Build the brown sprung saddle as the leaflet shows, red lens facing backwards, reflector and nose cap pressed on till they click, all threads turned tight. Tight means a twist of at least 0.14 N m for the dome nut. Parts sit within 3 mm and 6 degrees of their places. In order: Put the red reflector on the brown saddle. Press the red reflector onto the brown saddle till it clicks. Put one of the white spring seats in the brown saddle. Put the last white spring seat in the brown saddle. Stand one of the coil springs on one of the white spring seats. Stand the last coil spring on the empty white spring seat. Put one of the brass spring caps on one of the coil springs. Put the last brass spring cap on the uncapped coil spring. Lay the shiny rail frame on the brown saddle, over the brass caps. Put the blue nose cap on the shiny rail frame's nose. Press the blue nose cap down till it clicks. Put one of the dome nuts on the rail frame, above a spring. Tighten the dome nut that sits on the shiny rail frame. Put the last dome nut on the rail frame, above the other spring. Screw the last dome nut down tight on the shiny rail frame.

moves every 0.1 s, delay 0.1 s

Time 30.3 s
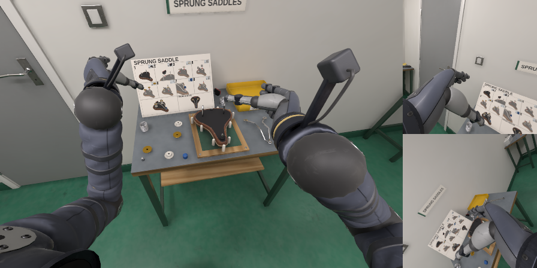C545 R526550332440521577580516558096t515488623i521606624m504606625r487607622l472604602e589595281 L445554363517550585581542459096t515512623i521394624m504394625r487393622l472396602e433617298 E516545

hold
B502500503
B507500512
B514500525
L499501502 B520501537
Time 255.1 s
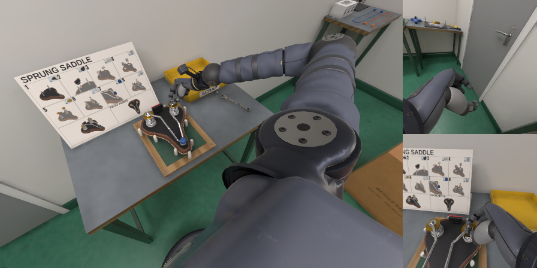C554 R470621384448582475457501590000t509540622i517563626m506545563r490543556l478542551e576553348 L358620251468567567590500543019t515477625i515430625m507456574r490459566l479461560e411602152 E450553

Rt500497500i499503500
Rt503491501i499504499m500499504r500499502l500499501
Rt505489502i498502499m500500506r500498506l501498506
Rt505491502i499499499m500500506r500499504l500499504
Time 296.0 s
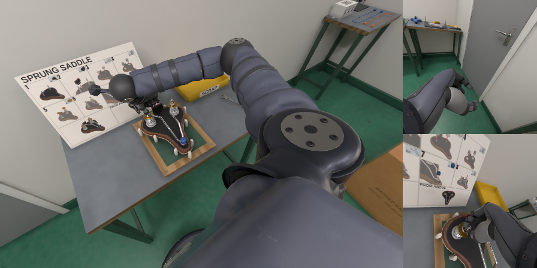C553 R446621368500600500505500600000t506539624i524553625m507544571r490540563l478541557e523561360 L358620251468567567590500543019t515477625i515430625m507456574r490459566l479461560e411602152 E450553

Rt510506499i497494498
Rt510508498
Rt510508497i497493496
Ri497492496
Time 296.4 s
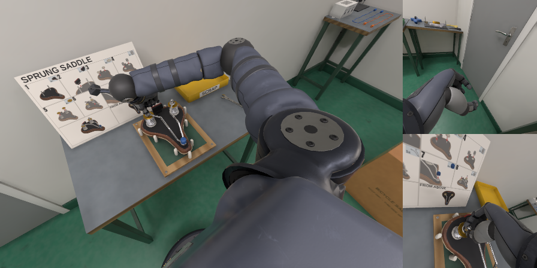C554 R446621368500600500505500600000t508537625i522555626m507544571r490540563l478541557e523561360 L358620251468567567590500543019t515477625i515430625m507456574r490459566l479461560e411602152 E450553

Rt509510496i496491496
Rt509511496
hold
Rt504500500i499501500
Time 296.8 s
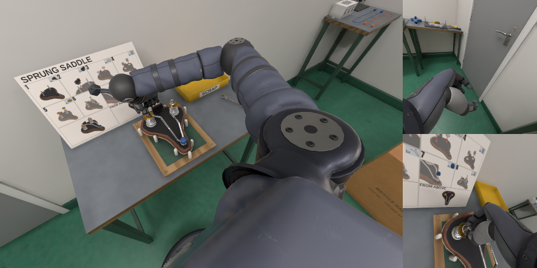C554 R446621368500600500505500600001t513535624i517558626m507544571r490540563l478541557e523561360 L358620251468567567590500543019t515477625i515430625m507456574r490459566l479461560e411602152 E450553

Rt503497500i499504500
Rt501495500i499504500
Rt498496500i502503500
Rt493499500i507500500
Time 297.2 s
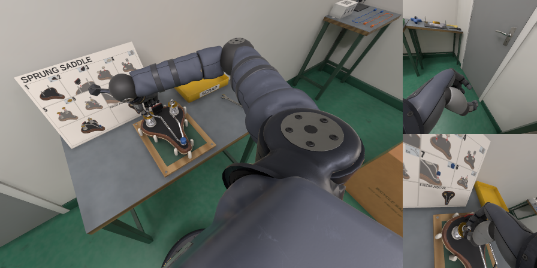C554 R446621368500600500505500600006t516532624i516562626m507544571r490540563l478541557e523561360 L358620251468567567590500543019t515477625i515430625m507456574r490459566l479461560e411602152 E450553

Rt489504500i510497500
Rt489506500i510494500
Rt495507499i505494499
Rt502509499i498492498
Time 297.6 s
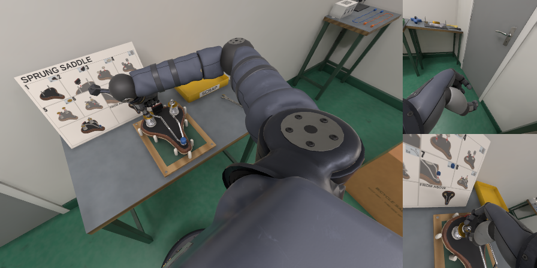C554 R446621368500600500505500600001t504535624i527558626m507544571r490540563l478541557e523561360 L358620251468567567590500543019t515477625i515430625m507456574r490459566l479461560e411602152 E450553

Rt508511498i494489497
Rt509510498i495489497
Rt510506499i497494498
Rt510506499
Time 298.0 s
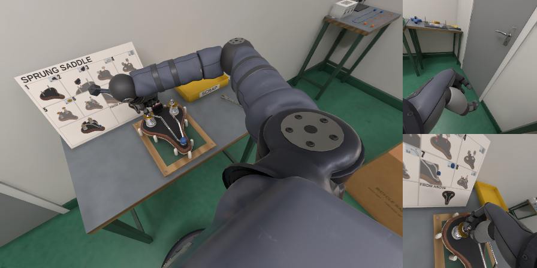C553 R446621368500600500505500600000t506539624i524553625m507544571r490540563l478541557e523561360 L358620251468567567590500543019t515477625i515430625m507456574r490459566l479461560e411602152 E450553

Rt510507498i496494497
Rt510508498
Rt510509497i496493497
hold
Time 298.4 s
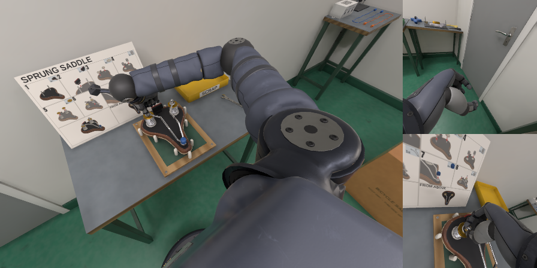C554 R446621368500600500505500600000t509536625i521556626m507544571r490540563l478541557e523561360 L358620251468567567590500543019t515477625i515430625m507456574r490459566l479461560e411602152 E450553

Rt509511496i497491496
Rt508511496
Ri499489496
Rt503498500i499502500
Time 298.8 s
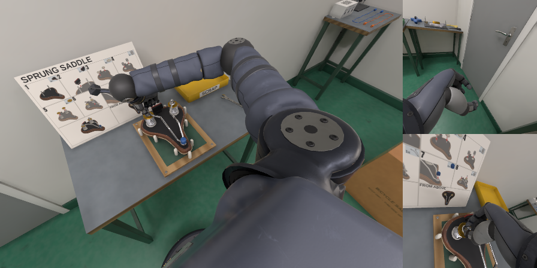C554 R446621368500600500505500600001t514535624i516558626m507544571r490540563l478541557e523561360 L358620251468567567590500543019t515477625i515430625m507456574r490459566l479461560e411602152 E450553

Rt501495500i499505500
Rt500495500i501504500
Rt495498500i505502500
Rt490502500i509498500
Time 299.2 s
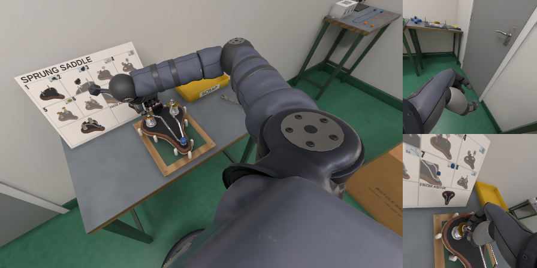C553 R446621368500600500505500600007t516531624i516562626m507544571r490540563l478541557e523561360 L358620251468567567590500543019t515477625i515430625m507456574r490459566l479461560e411602152 E450553

Rt488505500i510495500
Rt492507499i507494499
Rt499508499i501493499
R500500500t506510499i496490498
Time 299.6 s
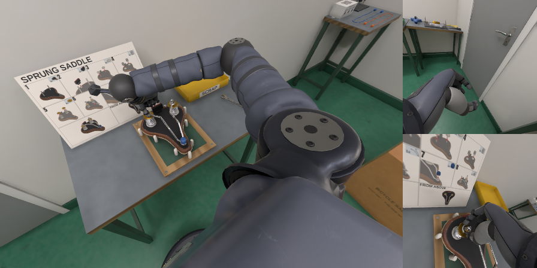C554 R446621368500600500505500600000t504536624i527557625m507544571r490540563l478541557e523561360 L358620251468567567590500543019t515477625i515430625m507456574r490459566l479461560e411602152 E450553

Rt510510498i495489497
Rt510506499i496493498
Ri497494498
Rt510506498i497494497
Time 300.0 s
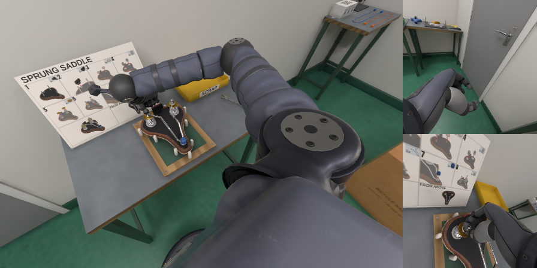C553 R446621368500600500505500600000t506538624i524554626m507544571r490540563l478541557e523561360 L358620251468567567590500543019t515477625i515430625m507456574r490459566l479461560e411602152 E450553

Rt510508498i497493497
Rt510509497i497493496
Rt510509497i496492496
hold
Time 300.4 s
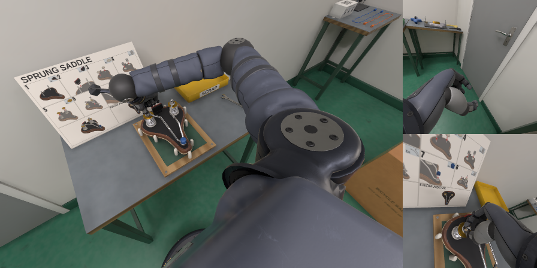C554 R446621368500600500505500600000t510537624i521556626m507544571r490540563l478541557e523561360 L358620251468567567590500543019t515477625i515430625m507456574r490459566l479461560e411602152 E450553

Rt509511496i497490496
hold
Rt503499500i498501500
Rt502496500i499504500
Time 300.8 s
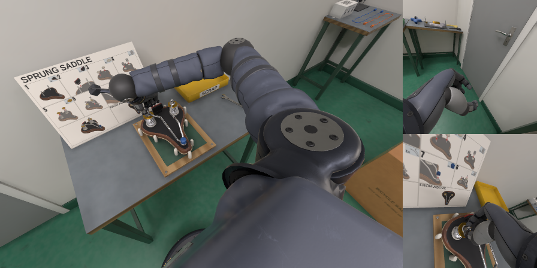C554 R446621368500600500505500600001t515535624i516558625m507544571r490540563l478541557e523561360 L358620251468567567590500543019t515477625i515430625m507456574r490459566l479461560e411602152 E450553

Rt501495500i500504500
Rt497497500i503502500
Rt492500500i508500500
Rt488504500i510496500
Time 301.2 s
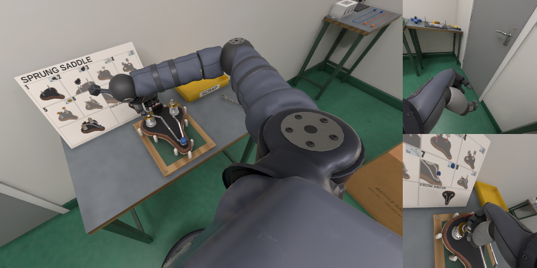C554 R446621368500600500505500600007t514531624i517562626m507544571r490540563l478541557e523561360 L358620251468567567590500543019t515477625i515430625m507456574r490459566l479461560e411602152 E450553

Rt490506500i510495500
Rt496507499i504493499
Rt504509499i498491498
Rt509511498i494489497
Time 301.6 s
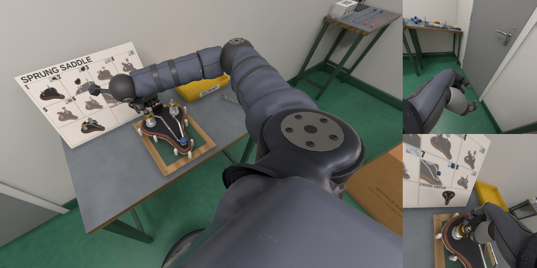C554 R446621368500600500505500600000t504537624i528556625m507544571r490540563l478541557e523561360 L358620251468567567590500543019t515477625i515430625m507456574r490459566l479461560e411602152 E450553

Rt510507499
Ri497494498
Rt510507499i497494498
Rt510508498i497494497
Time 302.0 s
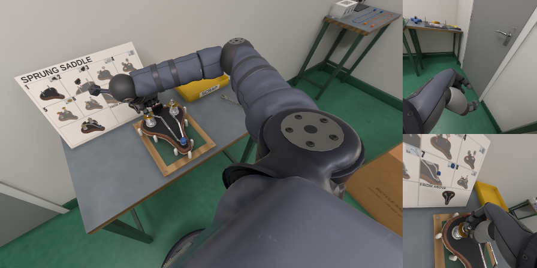C553 R446621368500600500505500600000t507538624i524553625m507544571r490540563l478541557e523561360 L358620251468567567590500543019t515477625i515430625m507456574r490459566l479461560e411602152 E450553

Rt510508497i496493497
R500501500i496492496
Rt509510496i496491496
Rt509511496
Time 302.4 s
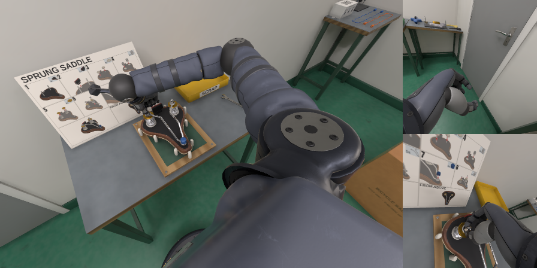C554 R446621368499600500505500600000t510536624i520556626m507544571r490540563l478541557e523561360 L358620251468567567590500543019t515477625i515430625m507456574r490459566l479461560e411602152 E450553

hold
Rt504500500i498501500
Rt503497500i499503500
Rt502495500i499504500
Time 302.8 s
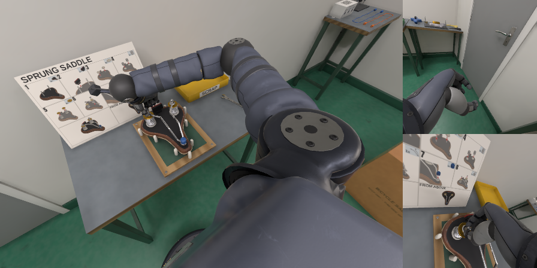C554 R446621368500600500505500600002t515534624i516559626m507544571r490540563l478541557e523561360 L358620251468567567590500543019t515477625i515430625m507456574r490459566l479461560e411602152 E450553

Rt499496500i501503500
Rt494499500i506501500
Rt489503500i510498500
Rt488506500i510495500
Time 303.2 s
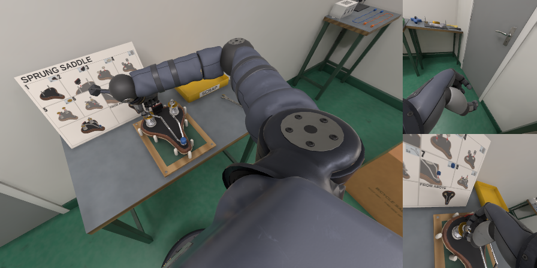C554 R446621368500600500505500600007t512531624i520562626m507544571r490540563l478541557e523561360 L358620251468567567590500543019t515477625i515430625m507456574r490459566l479461560e411602152 E450553

Rt493507499i506494499
Rt501508499i500492498
Rt508510498i496489497
Rt510510498i495489497
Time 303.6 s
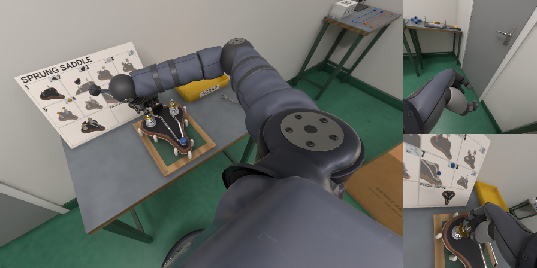C554 R446621368500600500505501600000t504538624i526554625m507544571r490540563l478541557e523561360 L358620251468567567590500543019t515477625i515430625m507456574r490459566l479461560e411602152 E450553

Rt510506500i496494499
Rt509506499
Rt510507498i496494497
hold
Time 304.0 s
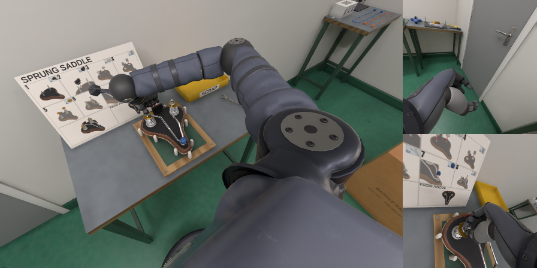C553 R446621368500600500505500600000t507538624i523554626m507544571r490540563l478541557e523561360 L358620251468567567590500543019t515477625i515430625m507456574r490459566l479461560e411602152 E450553

Rt510509497i496493496
Rt510510497
Ri497491496
Rt508511496
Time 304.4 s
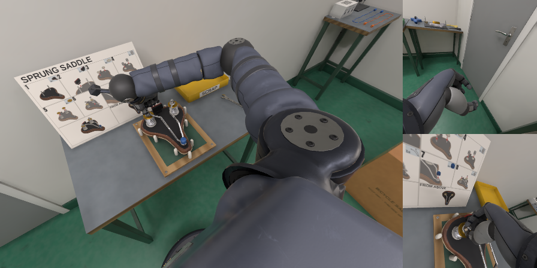C554 R446621368500600500505500600000t511536624i519557626m507544571r490540563l478541557e523561360 L358620251468567567590500543019t515477625i515430625m507456574r490459566l479461560e411602152 E450553

hold
Rt503498499i498501500
Rt502495500i498504500
Ri499504500
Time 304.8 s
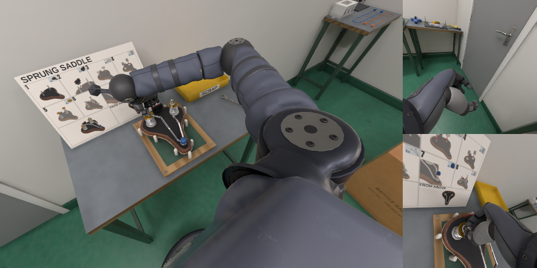C554 R446621368500600500505500600002t515534624i516559626m507544571r490540563l478541557e523561360 L358620251468567567590500543019t515477625i515430625m507456574r490459566l479461560e411602152 E450553

Rt496497500i504502500
Rt491501500i509499500
Rt488505500i511496500
Rt491507500i508494500
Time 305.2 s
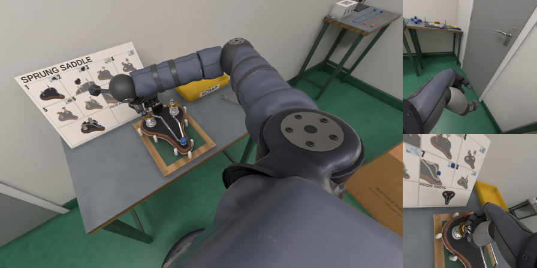C554 R446621368500600500505500600006t509531624i522561626m507544571r490540563l478541557e523561360 L358620251468567567590500543019t515477625i515430625m507456574r490459566l479461560e411602152 E450553

Rt498508499i502493499
Rt506509499i497491498
Rt509510499i494489497
Rt510507499i496493498
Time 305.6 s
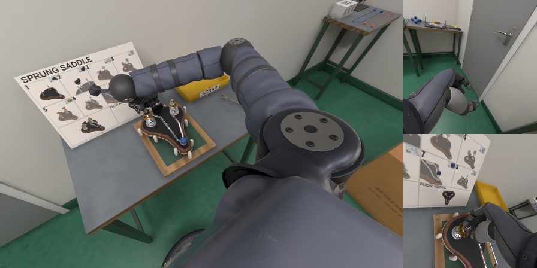C553 R446621368500600500505501600000t505539624i525553625m507544571r490540563l478541557e523561360 L358620251468567567590500543019t515477625i515430625m507456574r490459566l479461560e411602152 E450553

hold
Rt510507498i497494497
hold
Rt510509497i496493497
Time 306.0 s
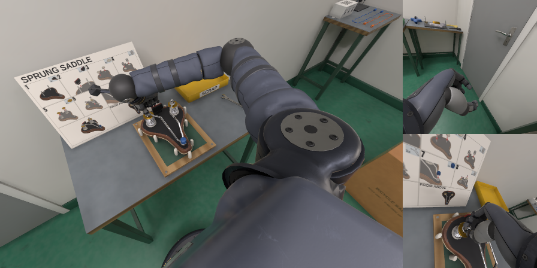C553 R446621368500600500505500600000t508537624i523554626m507544571r490540563l478541557e523561360 L358620251468567567590500543019t515477625i515430625m507456574r490459566l479461560e411602152 E450553

Ri496492496
Rt509510496
Rt509511496i498490496
Ri499490496
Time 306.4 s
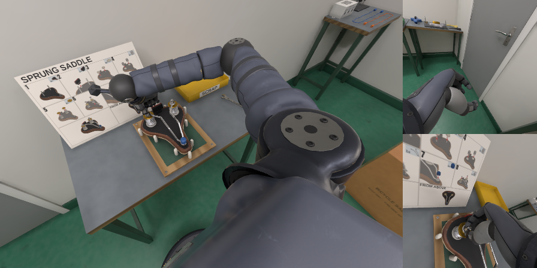C554 R446621368500600500505500600000t512535624i518557626m507544571r490540563l478541557e523561360 L358620251468567567590500543019t515477625i515430625m507456574r490459566l479461560e411602152 E450553

Rt503499500i497501500
Rt502496500i498504500
Rt501495500i499504500
Rt498497500i502503500
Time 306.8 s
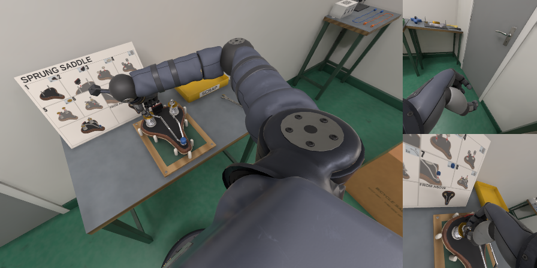C554 R446621368500600500505500600004t516533624i515561626m507544571r490540563l478541557e523561360 L358620251468567567590500543019t515477625i515430625m507456574r490459566l479461560e411602152 E450553

Rt493500500i507500500
Rt489504500i511497500
Rt489506500i510494500
Rt495507499i505494499
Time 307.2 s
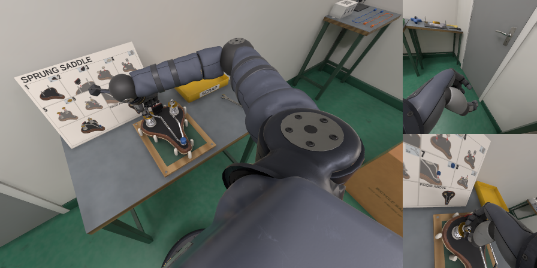C554 R446621368500600500505500600004t507533624i524561626m507544571r490540563l478541557e523561360 L358620251468567567590500543019t515477625i515430625m507456574r490459566l479461560e411602152 E450553

Rt502509499i498492498
Rt508510498i495489497
Rt509510498i495489497
Rt510506499i497494498
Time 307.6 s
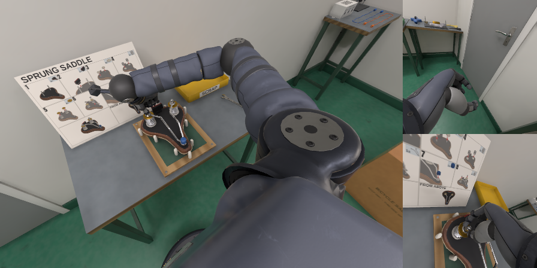C553 R446621368500600500505500600000t505539624i525553625m507544571r490540563l478541557e523561360 L358620251468567567590500543019t515477625i515430625m507456574r490459566l479461560e411602152 E450553

Ri497494498
Rt510506498i496494497
Rt510508498
Rt510509497i496493496
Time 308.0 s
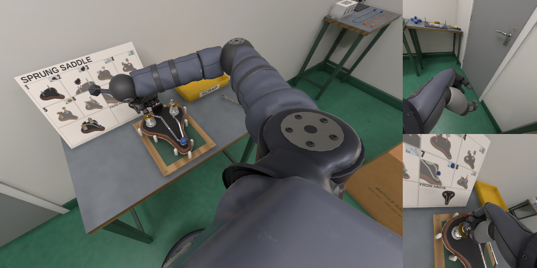C554 R446621368500600500505500600000t508537624i522555626m507544571r490540563l478541557e523561360 L358620251468567567590500543019t515477625i515430625m507456574r490459566l479461560e411602152 E450553

Rt510510496i497492496
Ri497491496
Rt509511496
Ri499489497
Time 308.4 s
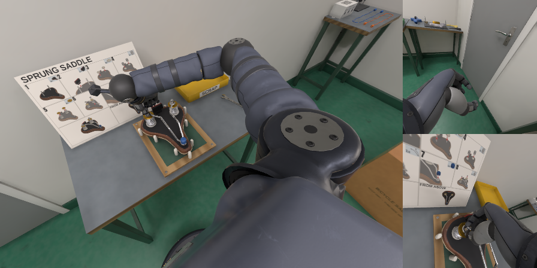C554 R446621368500600500505500600000t512535624i518558625m507544571r490540563l478541557e523561360 L358620251468567567590500543019t515477625i515430625m507456574r490459566l479461560e411602152 E450553

Rt503498500i498502500
Rt502495500i499505500
Rt499495500i501504500
Rt494497500i505502500
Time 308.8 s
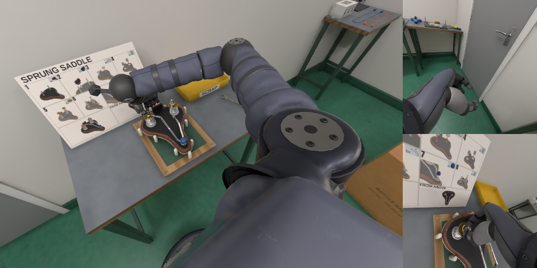C554 R446621368500600500505500600005t516532624i516561626m507544571r490540563l478541557e523561360 L358620251468567567590500543019t515477625i515430625m507456574r490459566l479461560e411602152 E450553

Rt490502500i509498500
Rt488505500i510495500
Rt492507500i507494500
Rt499508500i501492499
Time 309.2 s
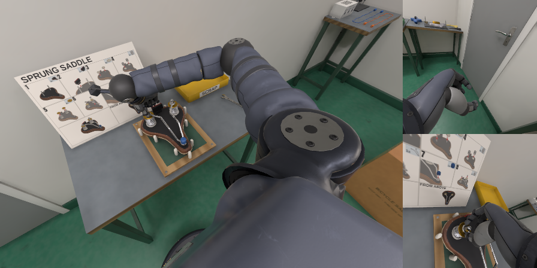C554 R446621368500600500505500600003t505534624i526559626m507544571r490540563l478541557e523561360 L358620251468567567590500543019t515477625i515430625m507456574r490459566l479461560e411602152 E450553

Rt507510499i497490498
Rt510511498i495489496
Rt510506499i496494498
hold
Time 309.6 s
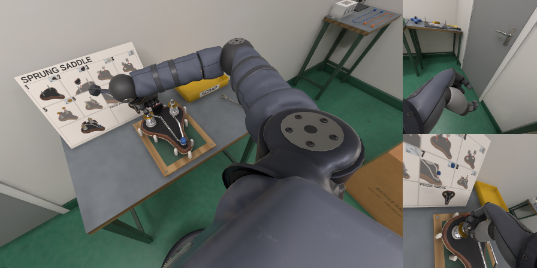C553 R446621368500600500505500600000t506540624i525553625m507544571r490540563l478541557e523561360 L358620251468567567590500543019t515477625i515430625m507456574r490459566l479461560e411602152 E450553

Rt510506498i497494497
Ri497493497
Rt510508497i496493497
R500500500t510509497
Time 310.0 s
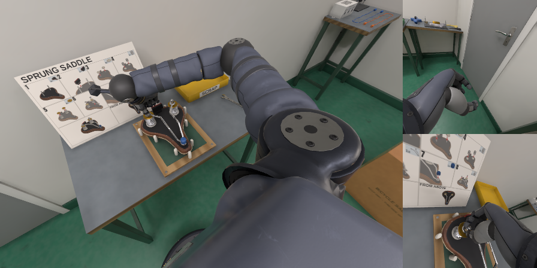C554 R446621368500600500505500600000t508537624i522555626m507544571r490540563l478541557e523561360 L358620251468567567590500543019t515477625i515430625m507456574r490459566l479461560e411602152 E450553

Rt510510496i496492496
Rt509511496
hold
Rt503499500i498501500
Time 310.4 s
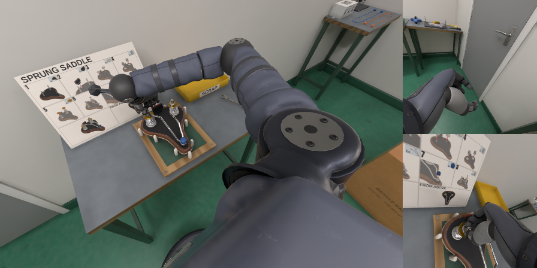C554 R446621368500600500505500600001t514535624i517558626m507544571r490540563l478541557e523561360 L358620251468567567590500543019t515477625i515430625m507456574r490459566l479461560e411602152 E450553

Rt502496500i499504500
Rt501495500i499504500
Rt497497500i503503500
R500500500t492500500i508500500
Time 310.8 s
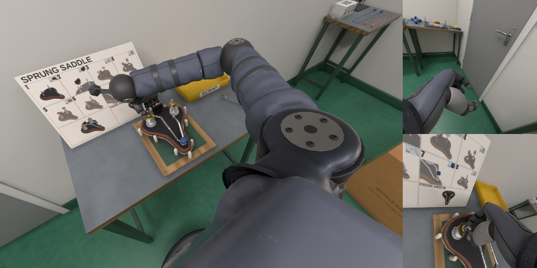C554 R446621368500600500505500600006t516531624i516562626m507544571r490540563l478541557e523561360 L358620251468567567590500543019t515477625i515430625m507456574r490459566l479461560e411602152 E450553

Rt489504500i511496500
Rt490506500i510494500
Rt496507499i503493499
Rt503509499i497491498
